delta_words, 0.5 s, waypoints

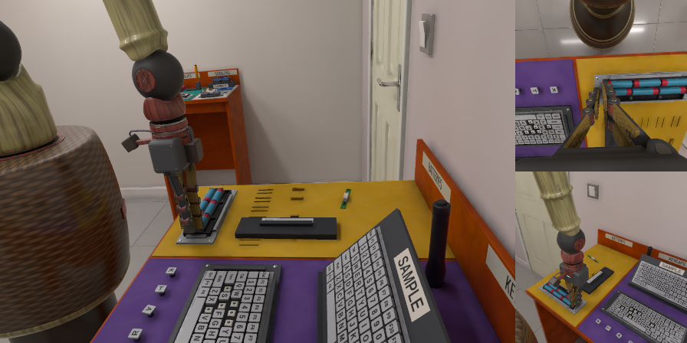R -169 353 623, 1 100 0, 16 0 99, 4. Camera 394, -4 39 92, 99 11 0

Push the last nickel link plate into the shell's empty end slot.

R right 29 up 21 away 10 ccw 7 open 16
